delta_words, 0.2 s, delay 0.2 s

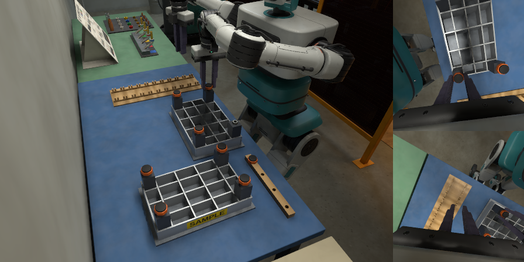R -69 493 1135, 0 100 -1, 65 -1 -76, 24. L 47 568 963, 1 100 0, -95 1 -30, 32. Base. Camera 687, 0 64 76, 100 0 0

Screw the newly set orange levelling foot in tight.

R right 0 L down 3 near 1 cw 53 close 32 B500500500
